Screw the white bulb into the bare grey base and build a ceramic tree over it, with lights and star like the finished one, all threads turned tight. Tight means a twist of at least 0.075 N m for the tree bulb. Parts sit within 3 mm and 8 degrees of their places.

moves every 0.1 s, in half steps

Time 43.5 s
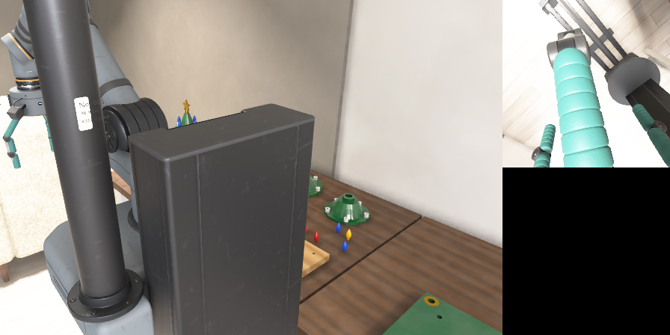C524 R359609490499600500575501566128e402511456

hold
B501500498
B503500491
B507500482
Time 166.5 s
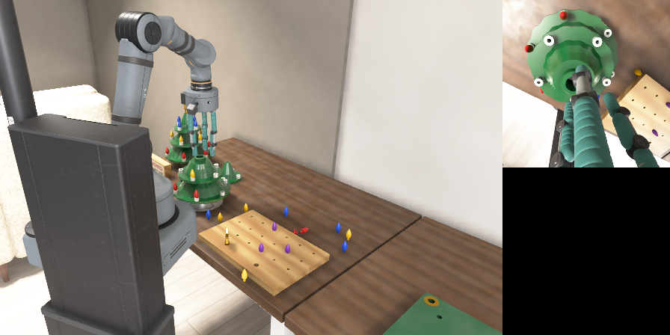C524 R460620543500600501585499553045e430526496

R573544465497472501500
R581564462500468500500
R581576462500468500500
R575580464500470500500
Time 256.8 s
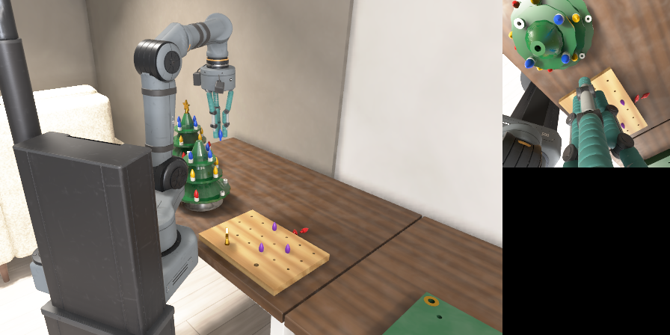C524 R469602537500600500561500580017e440541487

R392492570502460501500e468502536
R398508566502462501500e466504537
R417532553502470501500e471504526
R443552538502478501500e476502515
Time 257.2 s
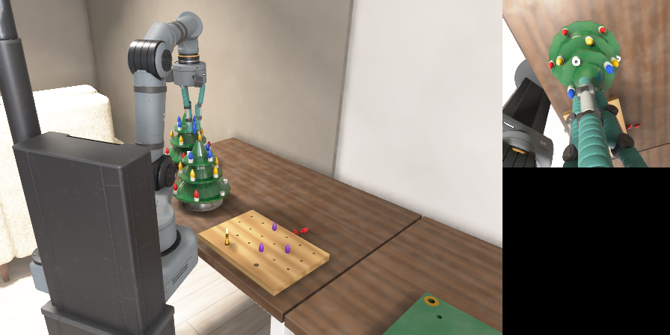C524 R447604551501600500537500593017e434542494

R470562522501488503500e482500505
R490560508
R499546502
R500530500
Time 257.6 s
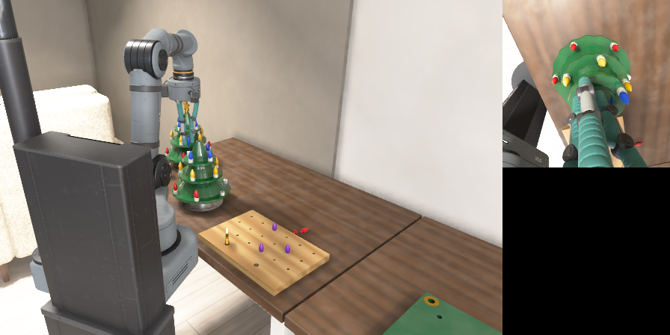C524 R443616553499600500532500595017e431542496

R500514500503500499500
hold
hold
hold
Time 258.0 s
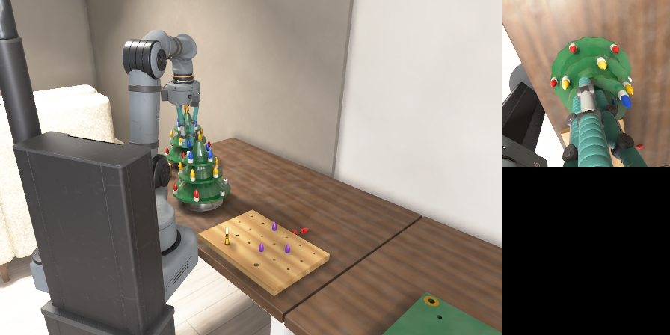C524 R443617553500600501532499595017e431542495

R500504500
R500508500
R500510500
R500510500
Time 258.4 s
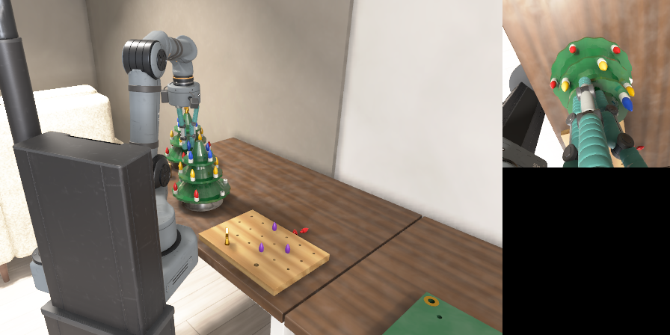C524 R443619553500600501532499595017e431542495

R500510500
R500510500
R500510500
R500510500
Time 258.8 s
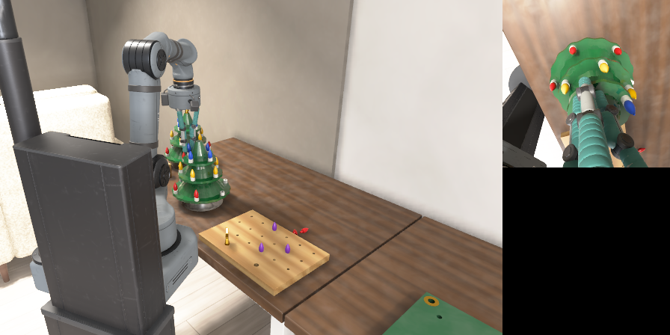C524 R443621553500600501532499595017e431542495

hold
R500502500
hold
hold
R500500500500500500512
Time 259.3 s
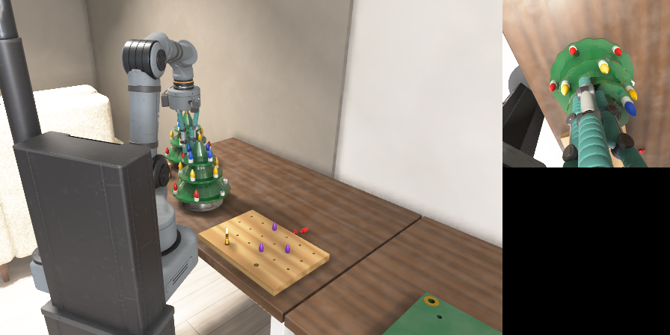C524 R443622553500600501532499595017e431542495

hold
hold
hold
hold
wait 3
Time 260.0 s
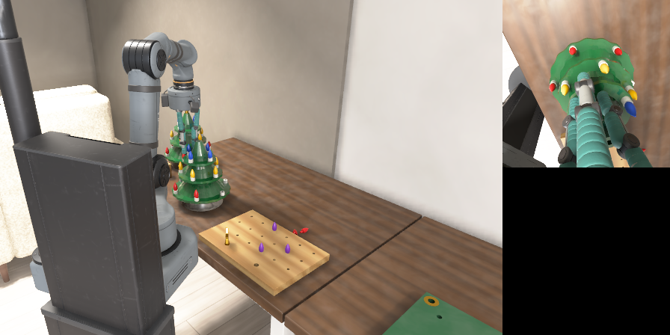C524 R443622553500600501532499595029e431542495

R500496500
R500482500e500484500
R500466500e499466502
R500454500e500456500
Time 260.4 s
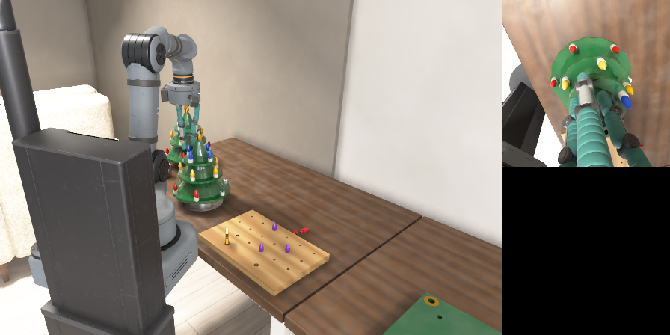C524 R443616553500600501532499595029e430539495

R500448500e500458500
R500452500e500460500
R500460500e502460501
R500466500e501460503
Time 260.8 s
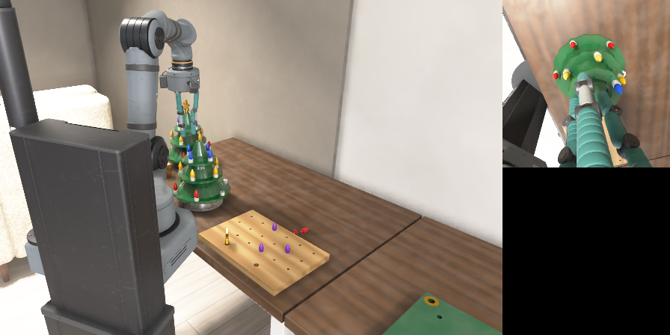C524 R443607553500600501532499595029e431529495

R500476500e499464502
hold
R500500500
hold
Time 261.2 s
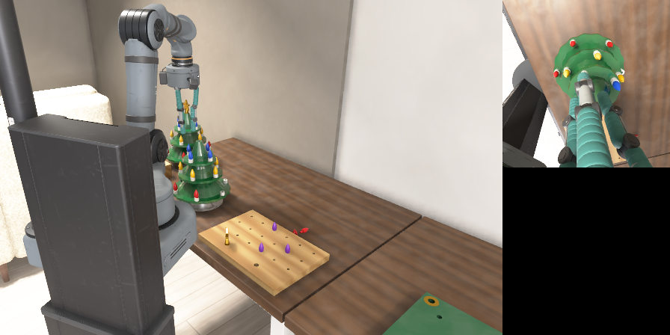C524 R443605553500600501532499595029e430525495

hold
hold
R505490498500506500500
R511484494497516501500
R526488485494534504500
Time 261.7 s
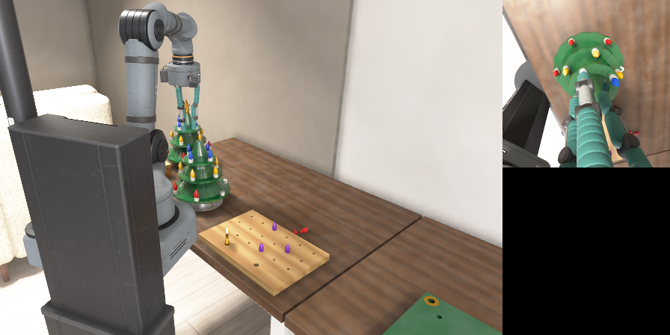C524 R444603553500600501535499594029e431525495

R538496478491550505500
R544504476489558504500
R544510476488560501497
R544514476488560501500
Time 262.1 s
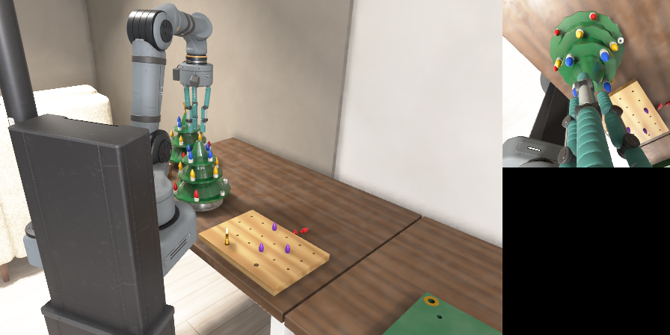C524 R453603548495600494571507570029e436525497

R545516474488560501500
R545518472487560501500
R545520474486560498500
R544520476484558497500
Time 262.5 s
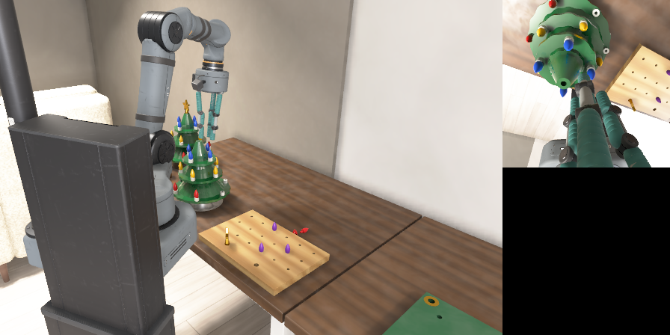C524 R463607542490599488595513529026e442527500

R546520477485558495500
R546522475485560495500
R545522474485558495500
R545524474484558493500
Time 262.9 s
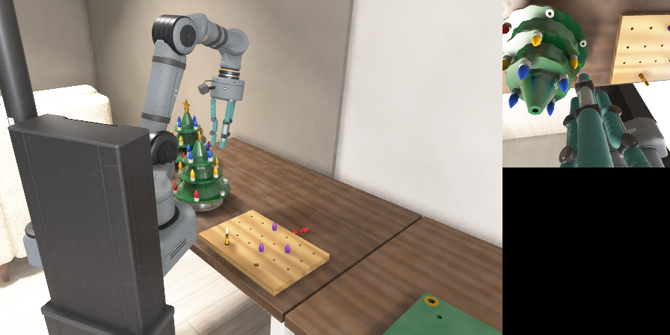C524 R473612537486597481598511483026e450529504

R545524474482558492500
R545524474482558492500
R546524475481558489500
R545524474479556488500
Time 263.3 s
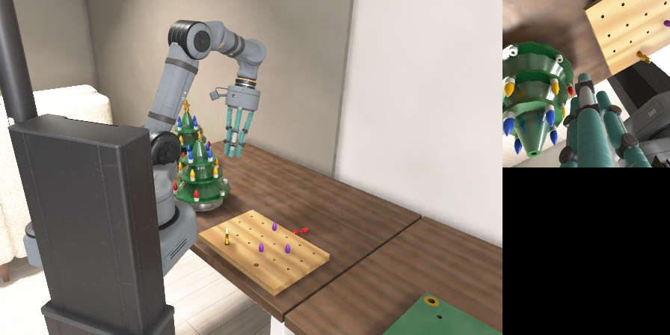C524 R483617531481595474581500441026e459532508

R544524476480556487500
R544526476480556487500
R545526474480556487500
R545526472478556486500e540532514
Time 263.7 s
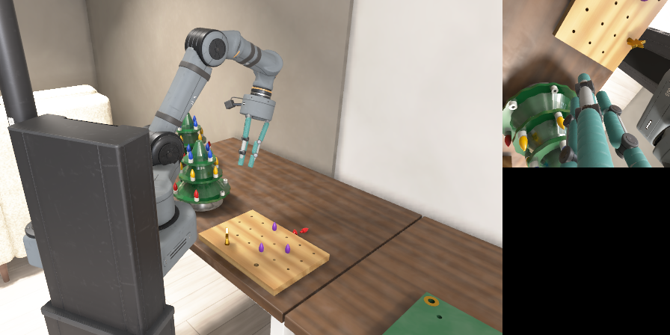C524 R493623525477592468548482414026e469537511

R545528474477554483500
R544528476477554483500
R546528477475554482500
R546528475476552480500
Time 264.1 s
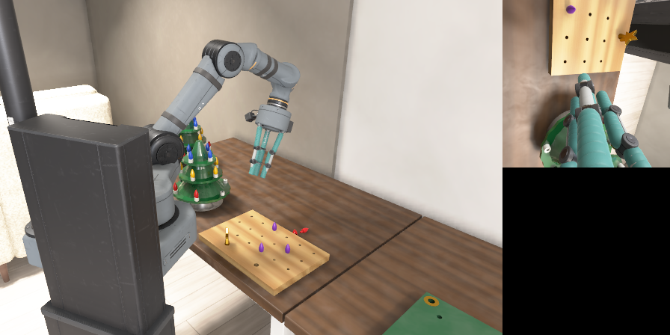C524 R503629520473588462506462408026e479545514

R544528476474552480500
R542526475474552480500
R545528474474550480500
R545530474473550477500
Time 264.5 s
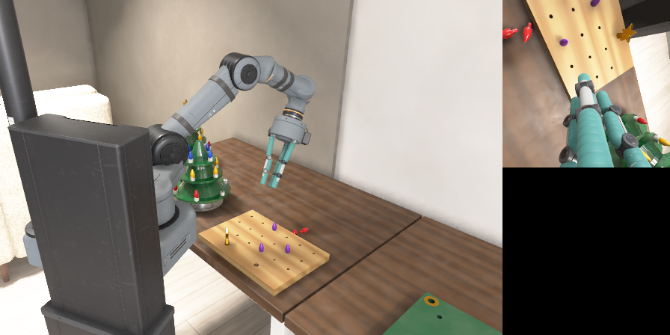C524 R513635514469584456465447423026e490554516

R545530474471550476500
R544530476471548476500
R546530477472548474500
R545530474472546474500
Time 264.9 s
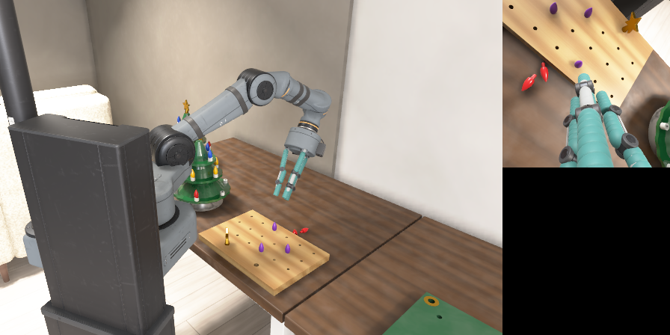C524 R523642509466579450431442456026e501564516

R545532474470546473500
R544532476470546473500
R544534476470544473500
R540532479472538474500
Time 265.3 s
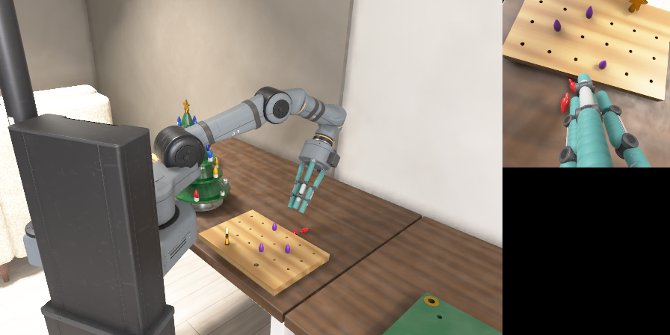C524 R532649503462574445412452497026e512577515

R532528482477532479500
R521522487485520485500
R512516492492510490500
R505506498
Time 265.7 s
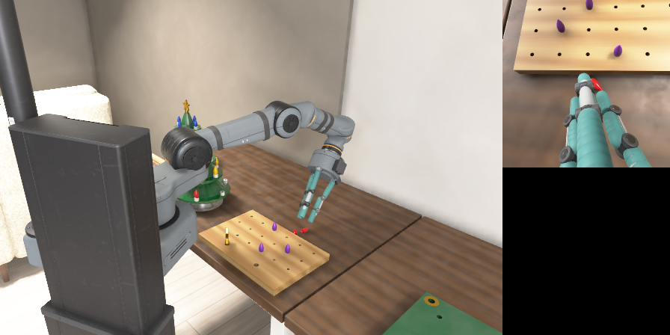C524 R538654500461571442408464518026e518585514

R503502499500502500500
hold
R503500499500500500500
hold
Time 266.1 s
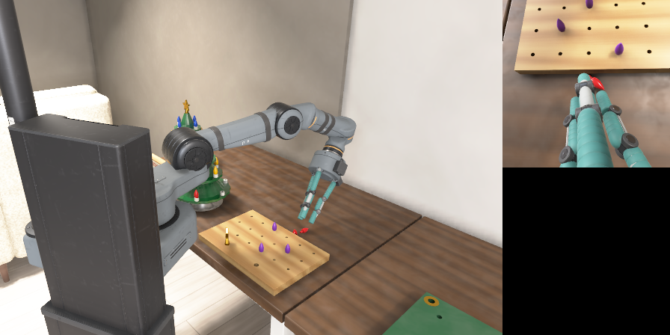C524 R538654500460571442409464519026e519586514

R499502502
R500512500
R500522500
R500530500
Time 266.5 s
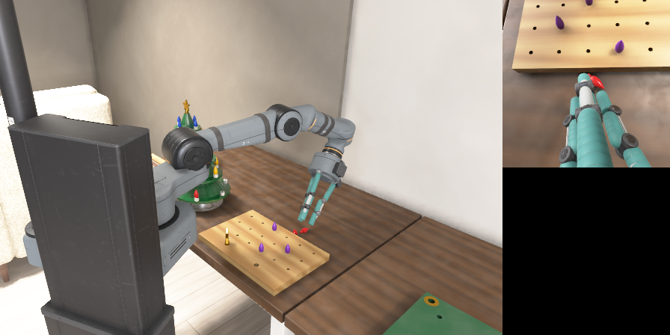C524 R538657500460571442408465519026e519588514

R500534500
R502528501
R502520501
R500512500
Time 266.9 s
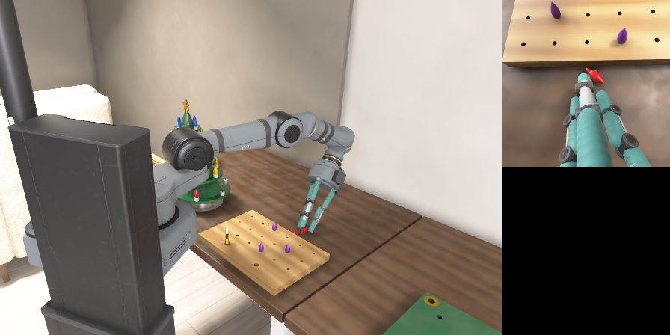C524 R538663500460571442409464519026e519593514

hold
hold
R500502500500500500490
R500502500500500500490
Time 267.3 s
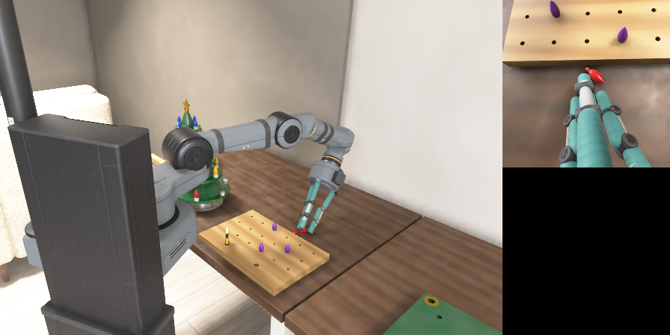C524 R538663500460571442408465519024e519593514

R500502500500500500490
R500500500500500500493
R500500500
hold
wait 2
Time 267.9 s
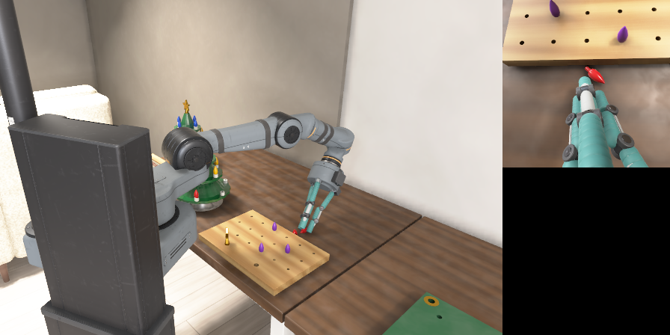C524 R538663500461571442408465519017e519593514

R500488500
R499472502502498501500
R490452508507492508500
R478436519513484519500
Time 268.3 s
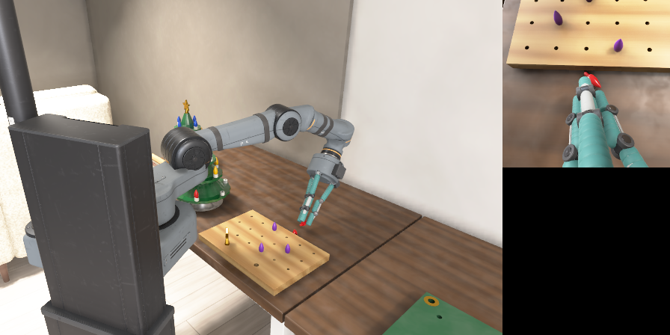C524 R537655501460572443409460513017e518587514

R466432531522476530500
R459438537528470535500
R456446539532468536500
R455452541531466538500
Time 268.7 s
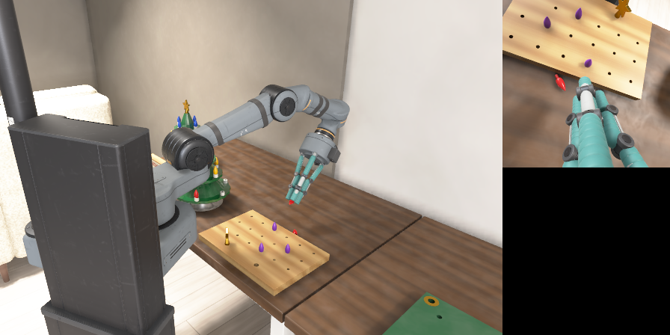C524 R529644509456573448420442486017e515574515

R455458541532466536500
R455464541535466535500
R455468541535466535500
R455470541535466533500
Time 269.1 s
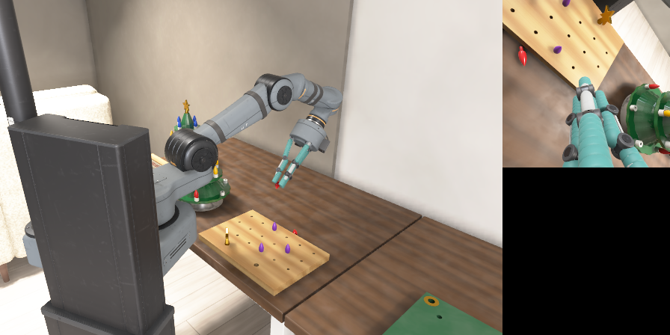C524 R518634519449573455449432447017e512566516

R457474542537466534500
R455476541538466532500
R455478541539468531500
R455482541540466529500
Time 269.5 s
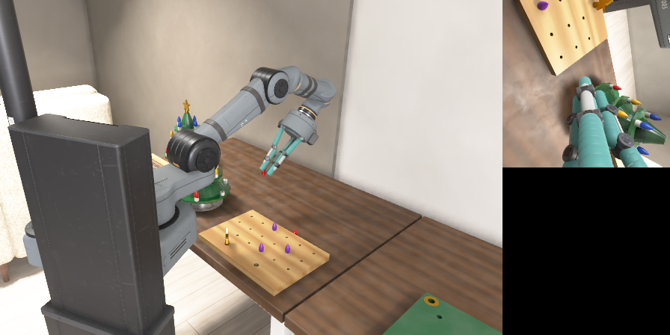C524 R508629528443573462482444419017e509562517

R457484542540466529500
R456486544540466529500
R457488542542468528500
R457490542543468526500
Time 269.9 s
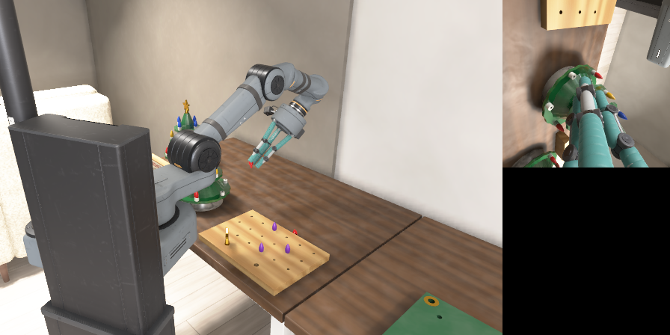C524 R500626536438571468511468406017e506560519

R457494542544468524500
R457498542544466524500
R456502544545468522500
R457508542545468522500
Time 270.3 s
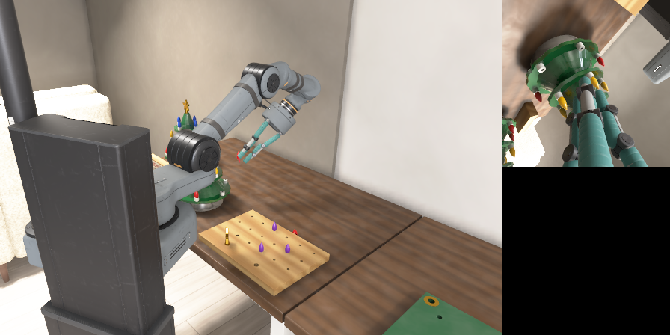C524 R489626547432569476541509409017e503560521

R457516542546468520500
R459526543546470519500
R462544540543474517500
R468560532537478515500
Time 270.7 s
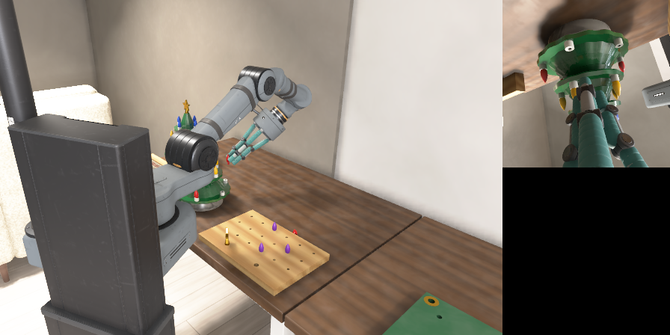C524 R480634555427566481556543429017e500563525

R479564521525486509500
R492558512512494503500
R499542502504500500500
R503526499
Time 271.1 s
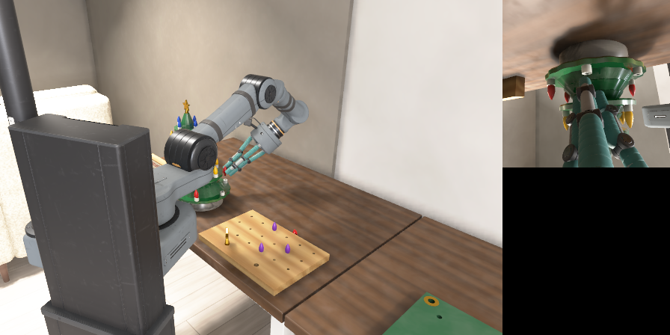C524 R478644558426565483558550436017e501569529

R503512499
R500504500
hold
hold
hold
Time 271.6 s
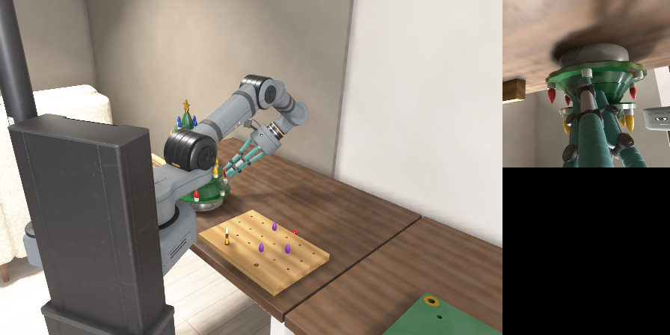C524 R478646558426565484558550436017e501569529

R500504500
R500508500501500498500
R500510500
R500510500
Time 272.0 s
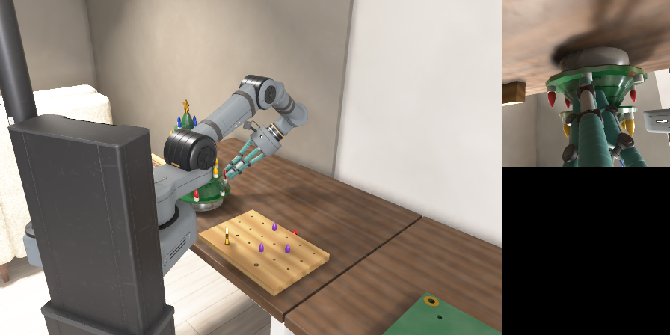C524 R478647558426566484558550436017e501569529

R500510500
R502510501
R500510500
R500510500
